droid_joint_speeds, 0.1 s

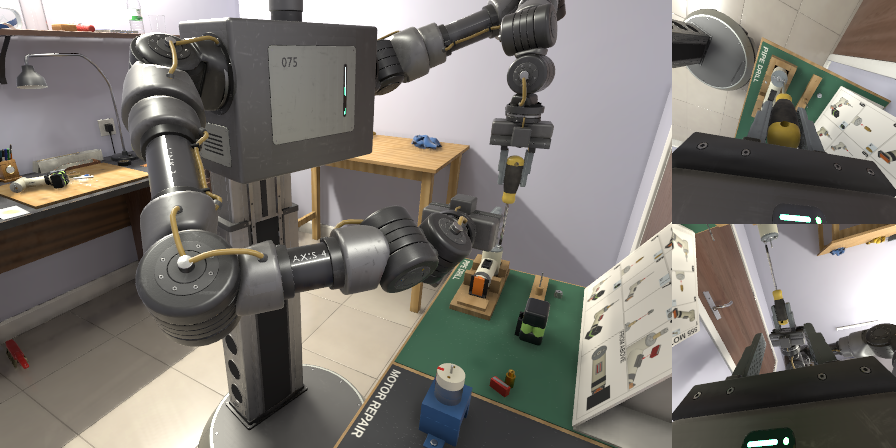R joints 55 24 -71 101 -27 23 55, 442 95 1034, -21 98 -6, -98 -21 0, 54. L joints 123 45 -120 132 -71 13 107, 411 302 1040, 0 0 -100, 91 42 0, 32. Torso joints 763. Base. Camera 744 -547 1291, -65 65 -39, 70 71 1

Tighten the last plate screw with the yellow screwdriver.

[0.00, 0.00, 0.00, -0.01, 0.00, 0.00, 0.00, 0.51, -0.09, 0.00, -0.02, 0.00, 0.03, -0.10, 0.07, 0.79, 0.000, 0.000, 0.000, 0.00]
